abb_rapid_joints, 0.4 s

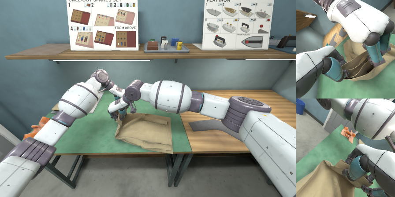R joints 101 21 -84 94 77 -53 -19, 703 177 885, 16 0 -99, 5 100 0, 0, tips 22 49 151, 29 69 154, 6 68 153. L joints 77 30 -34 78 79 -87 -68, 824 166 885, 16 -2 -99, 6 100 -1, 0, tips 22 -52 151, 30 -70 154, 6 -67 153. Torso joints 434. Base. Head 0 37. Camera 224 0 1402, 80 0 -60, 0 -100 0
T_ROB_R: MoveAbsJ [101.1,20.9,-84.1,94.1,76.9,-52.8,-18.5], vmax, fine, tool0;
T_ROB_R: g_MoveTo 0.0;
T_ROB_R: Set_thumb [21.5,49.1,151.5];
T_ROB_R: Set_index [29.0,68.6,153.8];
T_ROB_R: Set_middle [5.9,67.6,152.6];
T_ROB_L: MoveAbsJ [77.4,29.6,-34.2,78.3,79.1,-87.1,-68.1], vmax, fine, tool0;
T_ROB_L: g_MoveTo 0.0;
T_ROB_L: Set_thumb [22.1,-51.5,151.2];
T_ROB_L: Set_index [29.6,-69.6,154.2];
T_ROB_L: Set_middle [5.9,-67.5,152.8];
Set_torso [434.3];
Set_base [0.0,0.0,0.0];
Set_head [0.0,37.1];

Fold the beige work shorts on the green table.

T_ROB_R: MoveAbsJ [101.7,25.1,-84.2,97.2,78.4,-53.1,-19.6], vmax, fine, tool0;
T_ROB_R: Set_thumb [23.6,67.0,144.5];
T_ROB_R: Set_index [28.8,53.7,147.9];
T_ROB_R: Set_middle [6.1,64.2,150.8];
T_ROB_L: MoveAbsJ [77.5,27.6,-35.2,80.1,77.4,-86.1,-65.2], vmax, fine, tool0;
T_ROB_L: g_MoveTo 0.6;
T_ROB_L: Set_thumb [24.2,-67.2,144.6];
T_ROB_L: Set_index [29.0,-54.4,148.1];
T_ROB_L: Set_middle [6.6,-64.2,151.5];
